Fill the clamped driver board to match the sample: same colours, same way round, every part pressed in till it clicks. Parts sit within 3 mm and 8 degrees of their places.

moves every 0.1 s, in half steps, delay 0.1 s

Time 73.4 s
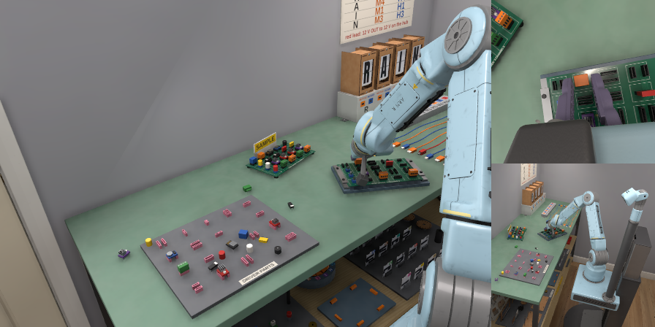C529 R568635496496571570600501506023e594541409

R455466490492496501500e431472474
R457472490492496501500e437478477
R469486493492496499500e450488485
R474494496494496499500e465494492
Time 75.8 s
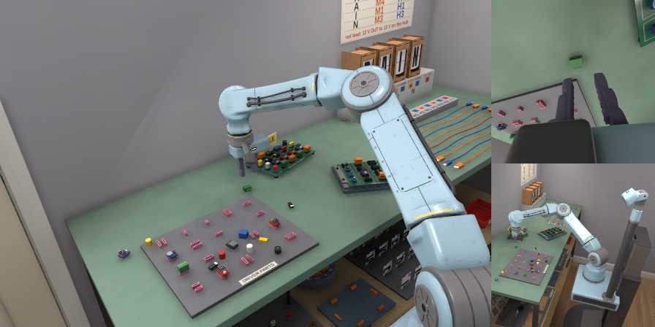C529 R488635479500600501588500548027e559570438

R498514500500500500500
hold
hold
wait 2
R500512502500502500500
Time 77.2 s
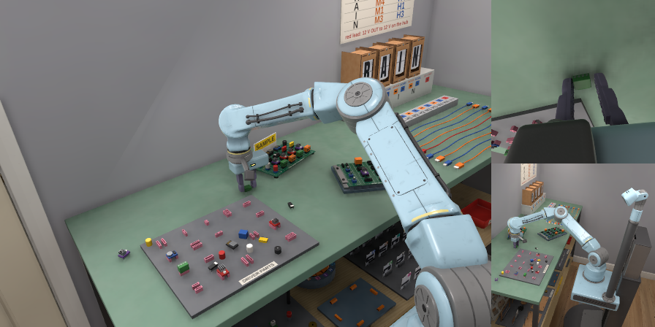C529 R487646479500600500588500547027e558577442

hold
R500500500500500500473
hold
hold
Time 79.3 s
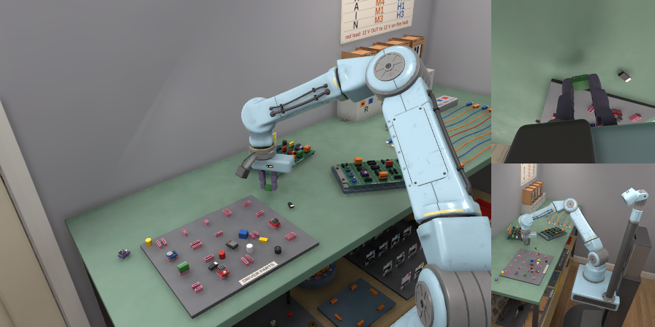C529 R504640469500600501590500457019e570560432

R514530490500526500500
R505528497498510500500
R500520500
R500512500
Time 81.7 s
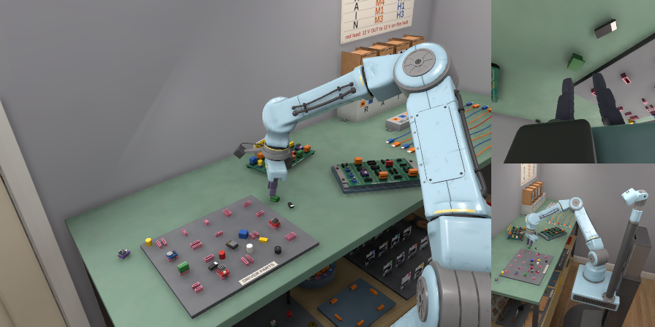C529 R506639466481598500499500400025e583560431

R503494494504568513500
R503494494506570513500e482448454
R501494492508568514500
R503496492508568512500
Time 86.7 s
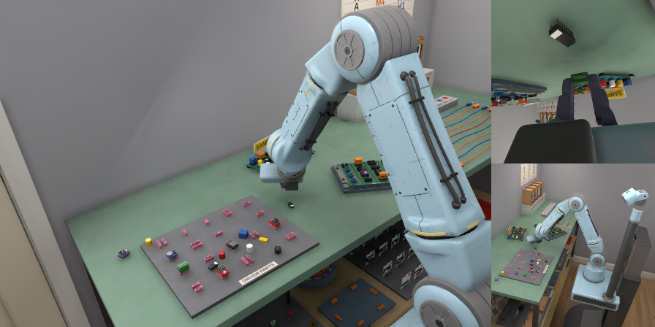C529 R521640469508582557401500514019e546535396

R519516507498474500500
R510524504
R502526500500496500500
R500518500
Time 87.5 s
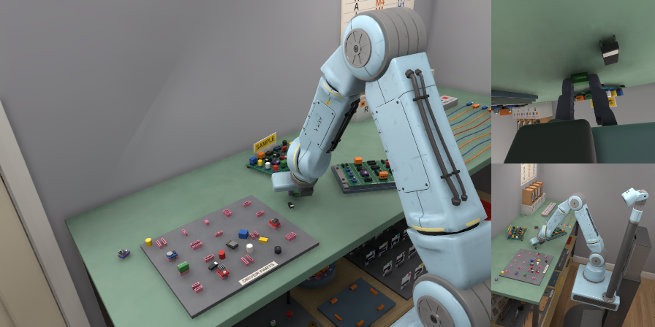C529 R525646471495582557400500491019e551536402

R500506502500500500510
R500506502500500500505
hold
hold
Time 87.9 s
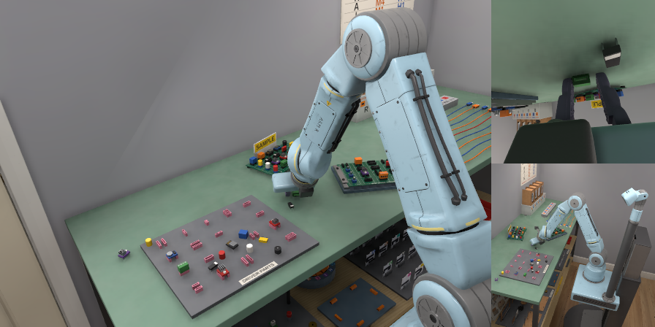C529 R525647471495582557400500491025e551537402

R500498500
R502494500
R504484501
R502474500
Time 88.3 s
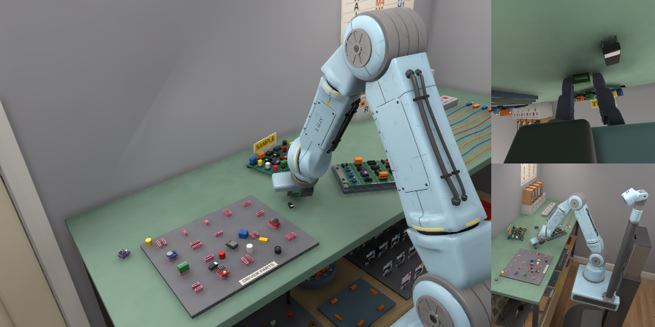C529 R526646471495582557400500491025e551536402

R500474500500492500500
R500482500500476500500e537490498
R500490502500464500500e561494513
R500494502502460500500
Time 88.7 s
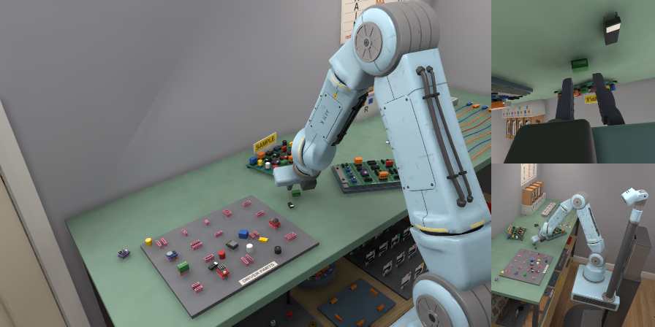C529 R526641471490582557401500483025e554534398

R498496502502458500500
R500496502502454500500
R498498502502454500500
R498498502502450502500
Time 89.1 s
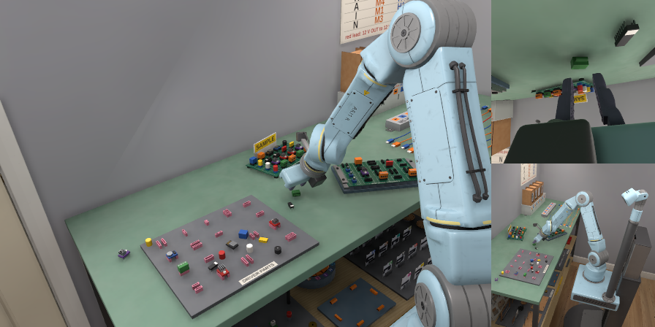C529 R525640471470581551414500449025e569535403

R498496502500442502500
R499496504500436502500
R495498503502430502500
R493498505501426504500
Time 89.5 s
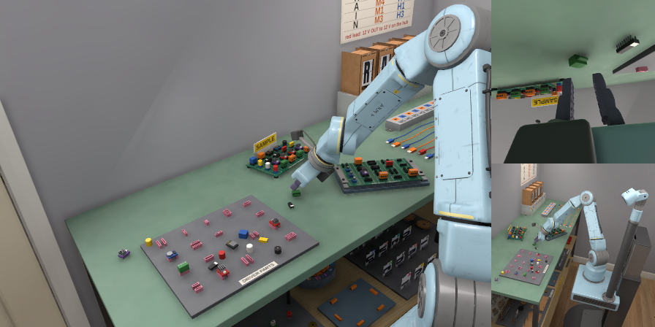C529 R525639471450580533445500416025e587539409

R493498505499426504500
R493500505499426504500
R493502505499424504500
R493502505497424504500e512566559
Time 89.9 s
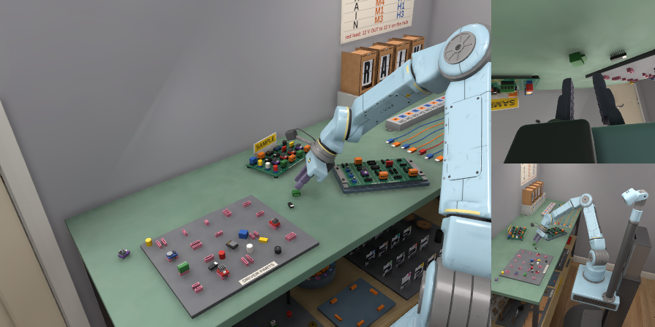C529 R524638472438578506491500400025e598550419

R491502505498424502500
R491500505498424502500
R491500505498424502500
R491502505496426501500e454564557
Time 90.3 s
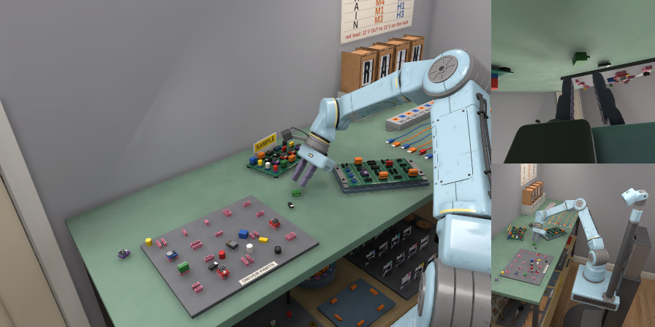C529 R523638473444577470548500412025e598564431

R489502504496424501500e440564552
R489504504496424501500
R489502502496426501500
R489500502496430501503
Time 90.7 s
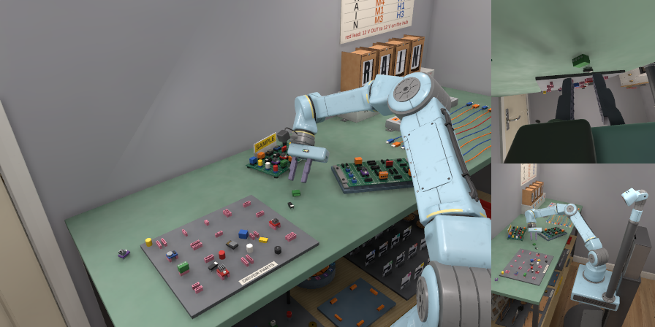C529 R521638475472575440591500458025e586576442

R489502502496434499500
R489504502498444500500
R491506503498460500500
R496504501498476500500
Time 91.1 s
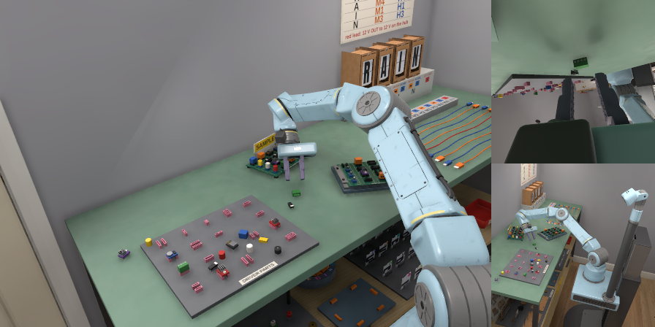C529 R520639476500573432600501501028e568583446

hold
hold
hold
hold
R502510490
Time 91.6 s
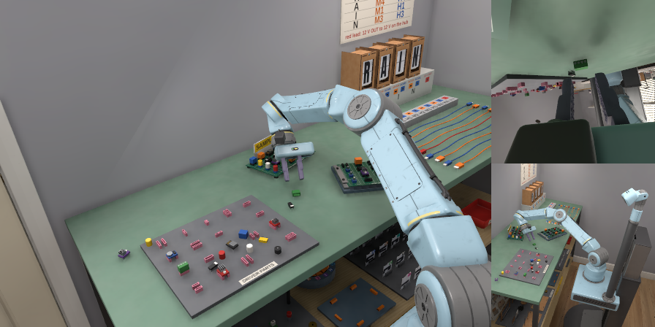C529 R519639476505573432600500508028e563584446

R503520480
R504522478500498500500e524500502
R501522480
R501520484
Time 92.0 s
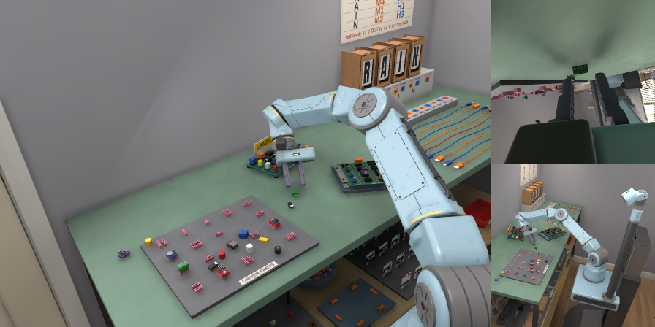C529 R520642472506573432600500509028e567584446

R502512488
R503508492
R505504497
R502502498
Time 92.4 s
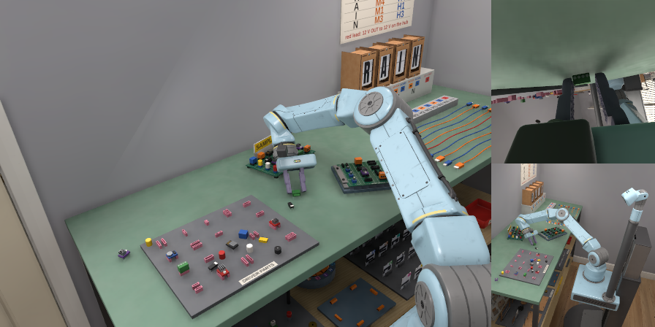C529 R520646470506573432600500509028e569584446

hold
hold
R500500500500500500472
hold
hold
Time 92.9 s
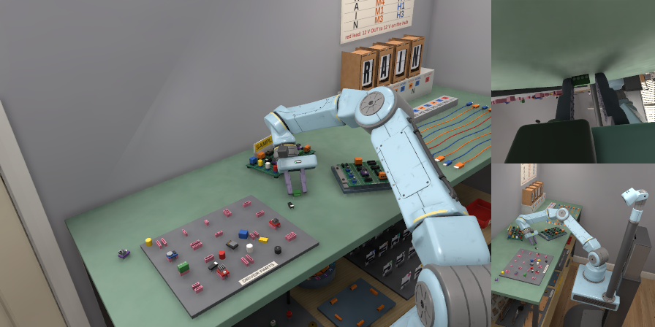C529 R521646469506573432600500509028e570584446

hold
hold
hold
hold
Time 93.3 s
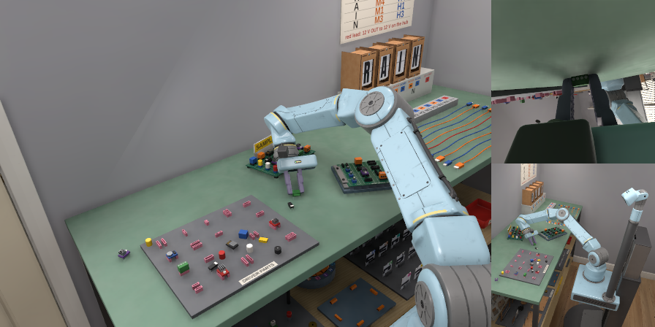C529 R521646469506573432600500509020e570584446

hold
R500486500
R502470500502504500500
R510456500510522500500
R520450501520540500500
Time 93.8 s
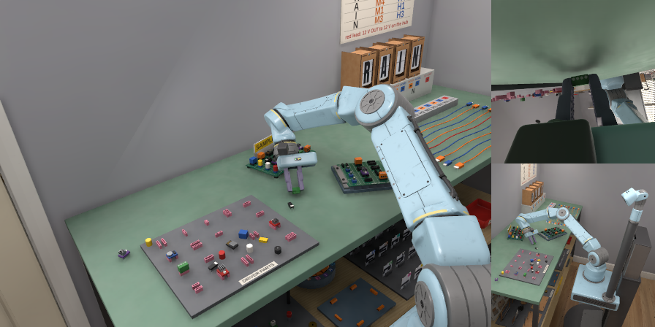C529 R521643469505573432600500508019e570582445

R528456501529554497500e584432460
R530468503532562493500
R532478504530566491500
R534484502529566487500
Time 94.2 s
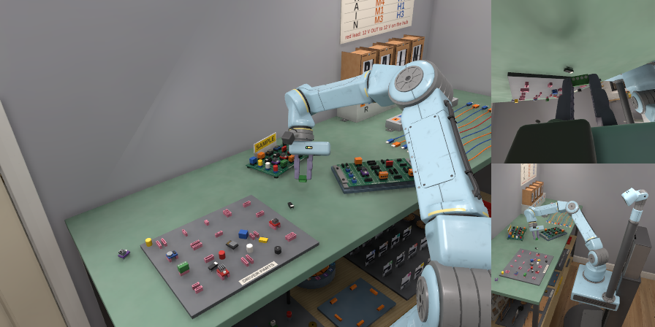C529 R525635470488584446597499476019e586567437

R536488502527566482500e530428434
R538488503526566478500e512430433
R538490505523564476500e491436437
R540492505521566473500
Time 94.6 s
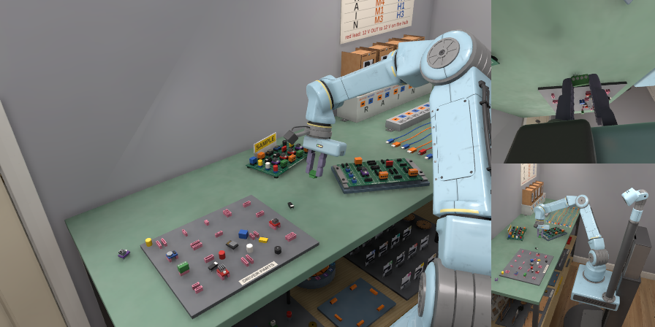C529 R534631470479595478569499428019e593552423

R538494503517566473500
R538496503513566470500
R538496505508566467500
R538496503504564468500e455490490
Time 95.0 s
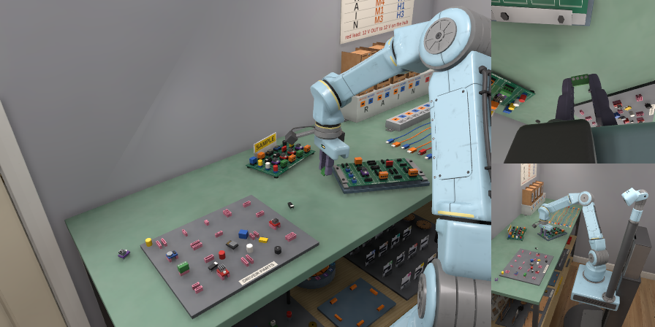C529 R542630471494600499526500403019e585540411

R540498503500566467500e461500503
R540500503496566467500e463508516
R536500504491566468500e465518526
R538500505487566467500e470526533
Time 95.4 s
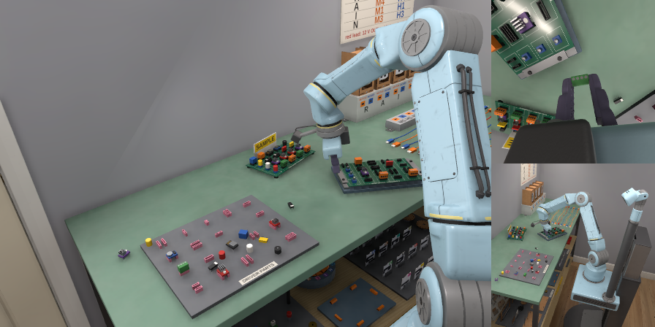C529 R551630472518598495477499403019e576540411

R538502503485564471500e477534541
R538502503482564475500e484538544
R538504503478566476500e491546549
R538504503473566479500
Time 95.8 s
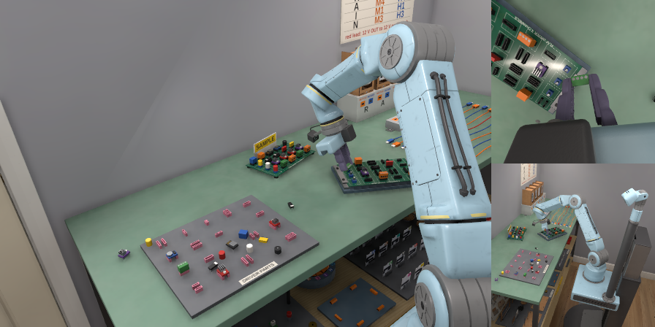C529 R559630473531590471433500426019e570547420

R538506503471566483500
R538506503472564487500
R540512501471558491500
R542516501474550496500
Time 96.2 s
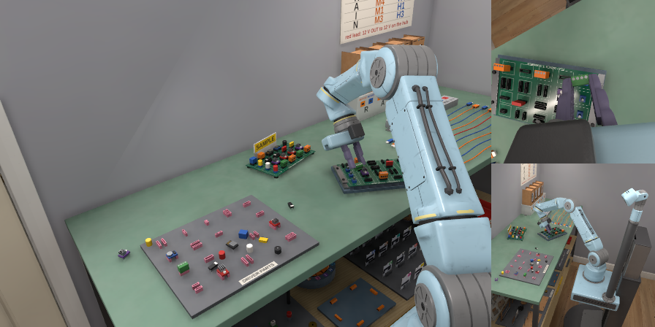C529 R566631473523579443408500462019e571558431

R530522501484534497500e532538528
R518522501492514499500
R506514499498504500500
R502506500
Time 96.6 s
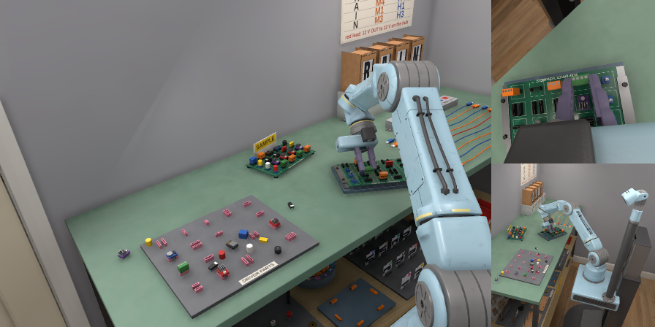C529 R574635474505568427400500493019e577567437

hold
hold
R500506500498500502500
R500512498497502504500
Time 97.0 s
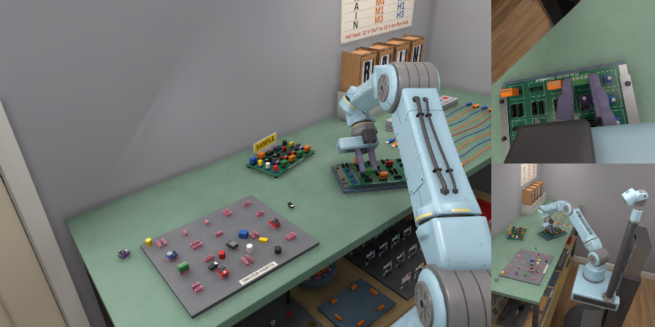C529 R574636474505568427400500494019e577567437

R500514500
R500512500
R500512500
R500512500
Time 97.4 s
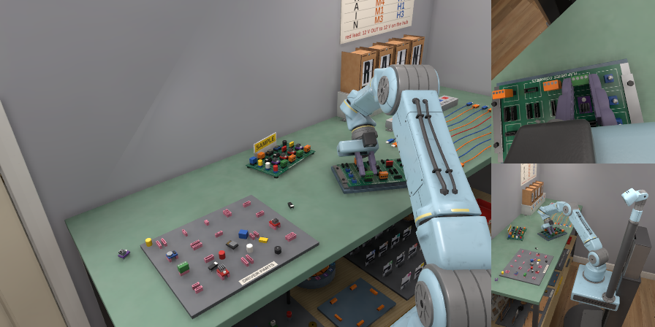C529 R574638474503567426400499495019e577568438

R500514498
R501516496
R501516496
hold
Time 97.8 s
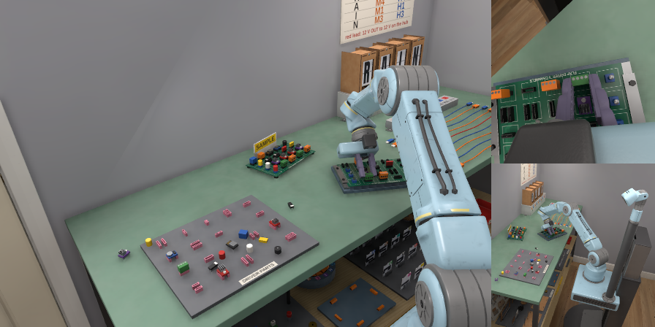C529 R574640474503567426400498495019e577569438

hold
R500504498
R500500500
R500498500
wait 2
R500498500500500500510
R500498500500500500505
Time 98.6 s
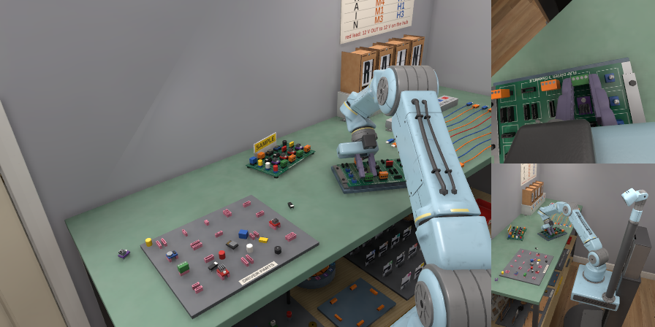C529 R574640474503567426400499495019e577569438

hold
hold
R500500502
R502500500
R502492500
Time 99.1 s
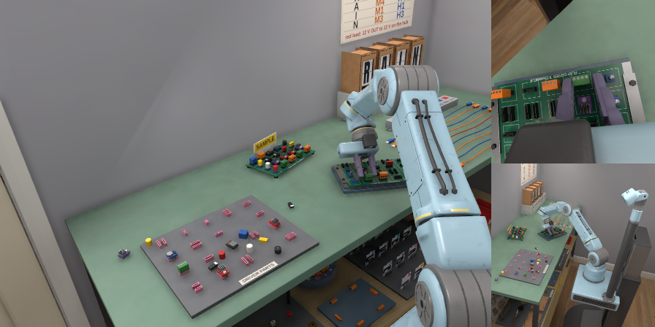C529 R574639474503567426400499495025e577569438

R502478500
R491462492502492500500
R473448481504476501500
R457450470508458501500e466444460
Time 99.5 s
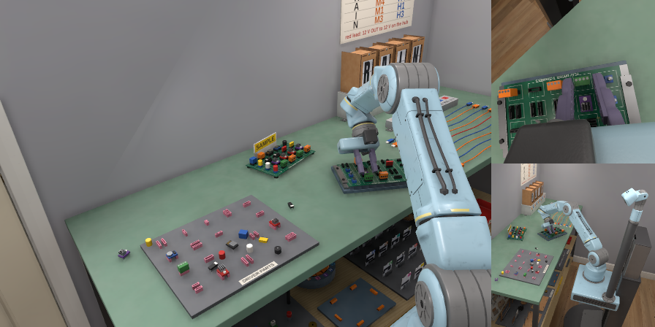C529 R574635473505568427400499492025e576566436

R453470467510442502500e463442455
R455484468511430504500e462444451
R455492470511426506500
R457494470511426508500
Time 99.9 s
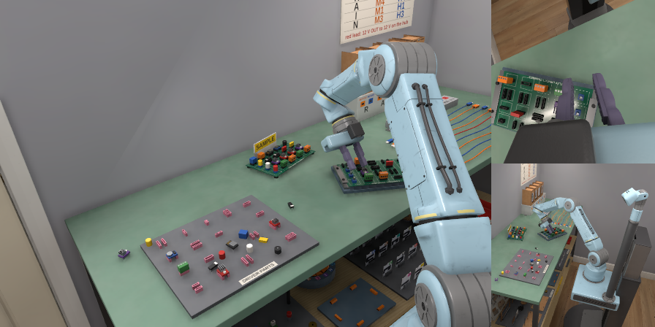C529 R564627466531573439412498453025e569554427

R458496472510426510500
R458498472508426512500
R458498472506428513500e497458447
R457498470504428515500e503460446
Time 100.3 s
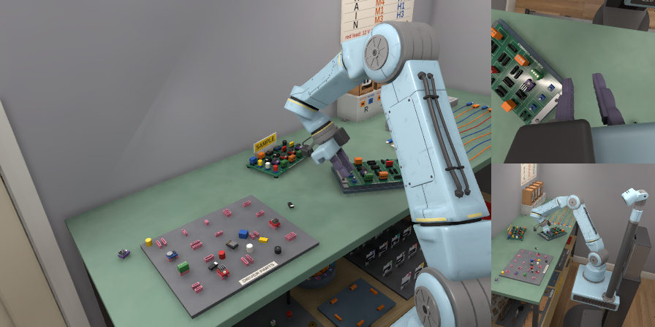C529 R555627460552580470452499412025e563543414

R458498470504428515500e504462444
R457500470502426514500e506466444
R458500470500428514500
R458500470496428513500
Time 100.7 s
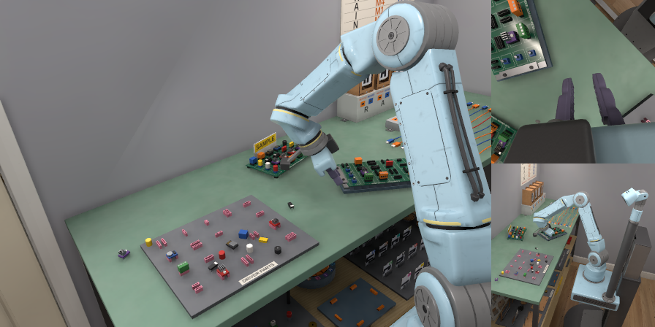C529 R546626453551586502506499400025e564534402

R458500470494426513500
R458500470494426513500
R458500470492428513500
R458500470490430510500e518486469
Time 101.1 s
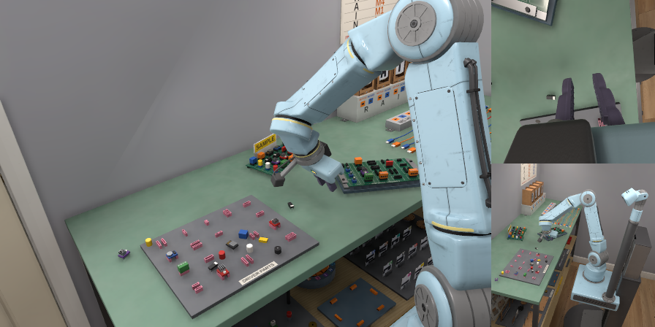C529 R537626447534591523559499419025e566529391

R457500470488428508500e519490475
R458500470486426508500e518492479
R458500472485426505500e517496487
R458502472485426504500e516500499
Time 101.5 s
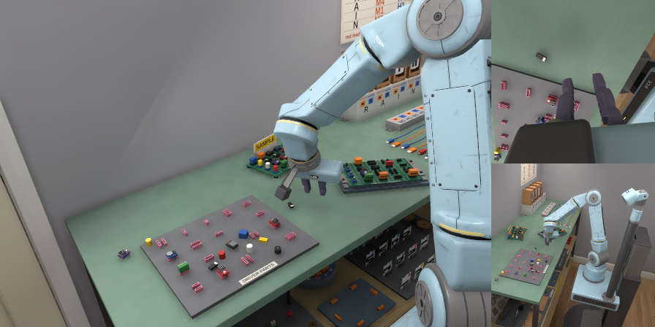C529 R527626440513595528593499462025e570526385

R457502470486426502500e518502511
R457502470486426500500e520508524
R458502472486428498500e520514536
R458504470485426495500e518520548
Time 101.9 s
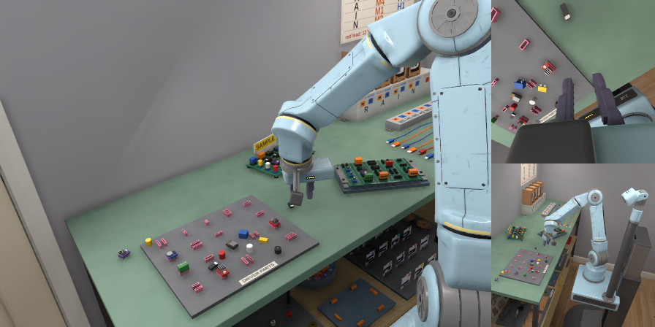C529 R519626434499598522599499510025e573527387

R458506470485426493500e513524555
R458508470487426492500e504528560
R457510470489428492500
R455518470492432490500
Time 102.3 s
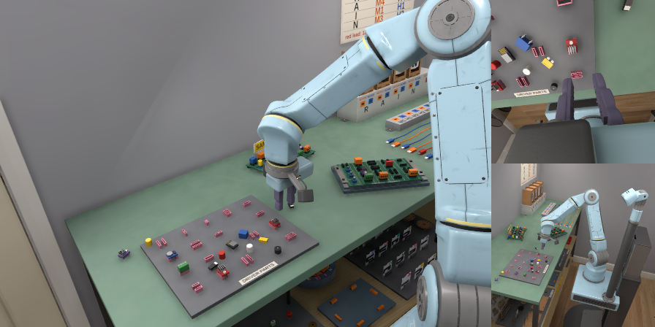C529 R509627427494600507574499567025e576532398

R453528467493438491500
R462532473495454493500
R478530484497476495500
R491522494498490498500
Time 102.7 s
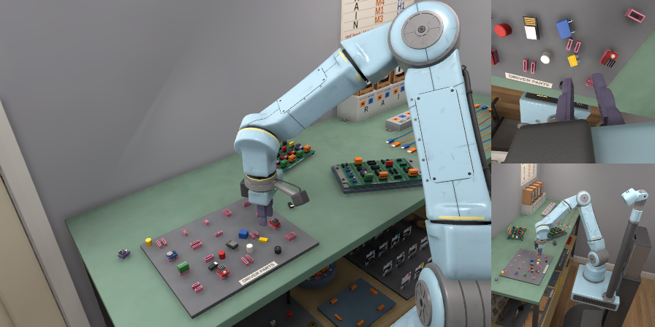C529 R500633420499600500537500593025e569538409

hold
hold
R502500500
hold
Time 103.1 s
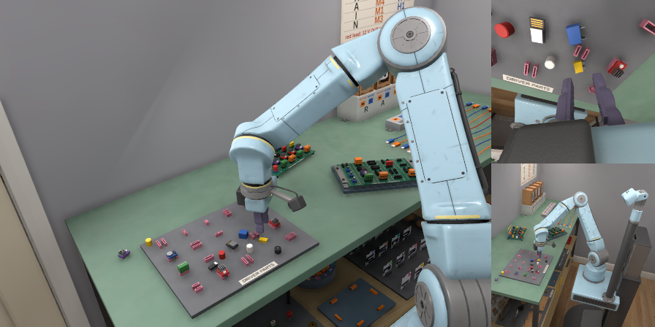C529 R499636419500600500532500595025e567540411

hold
R500512500
R500526500498502500500
R500532502e494518523
R498530500500500502500
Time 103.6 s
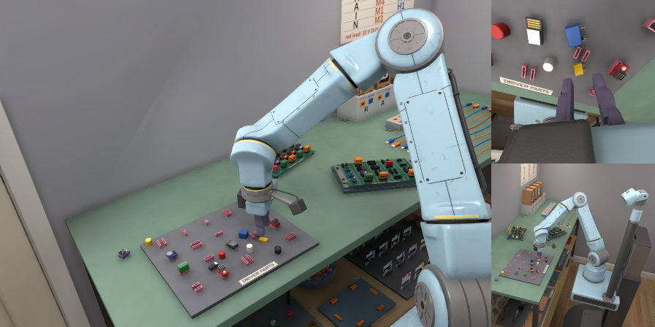C529 R499638419500600499533501594025e566541413

R500524500
R500516500
R502510502
R501508504
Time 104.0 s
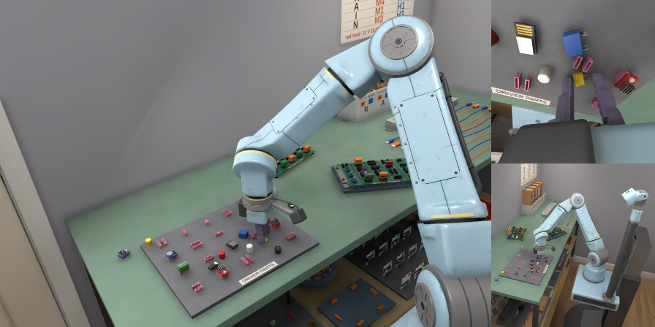C529 R499644420499600499533501594025e565544416

hold
hold
R500498500500500500475
hold
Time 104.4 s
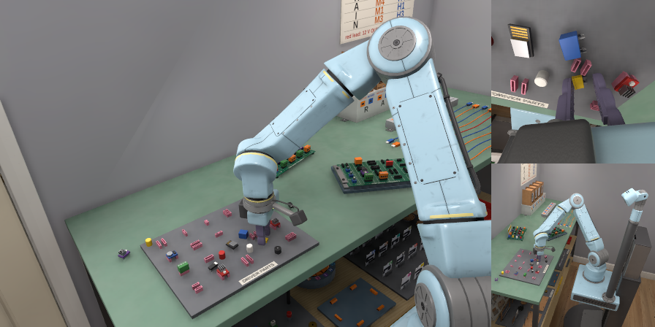C529 R499645420499600499533501594025e564545417

R500500500
hold
hold
hold
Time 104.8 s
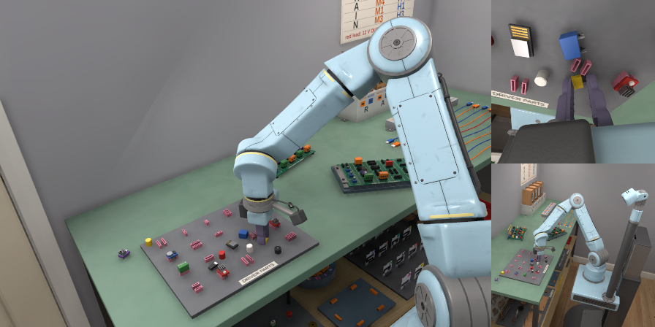C529 R499645420499600499533501594017e565544417

hold
hold
R500486500
R504470503500504500500
R519458522500518500500
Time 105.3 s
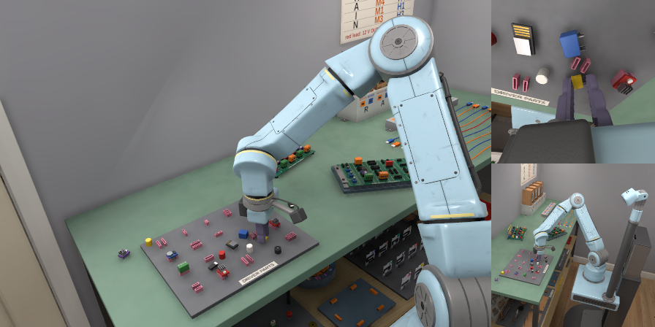C529 R499642420499600499533501594017e565544416

R535458545500536500500
R545468559500554500500e538484482
R550482564500564498500e531490487
R551490568500568500500e524492490
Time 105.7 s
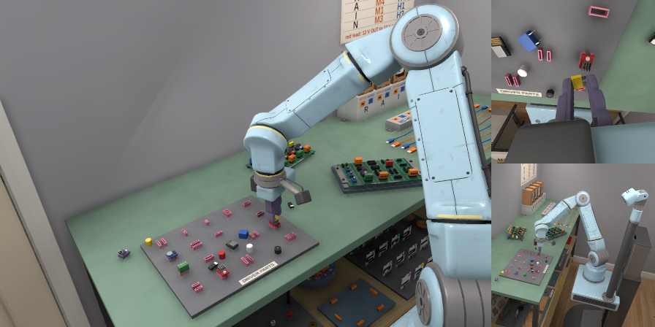C529 R507635430499600499561501579017e572540411

R551494568502572500500e522494492
R551498566502570500500
R553500566500570498500
R553502568500570498500
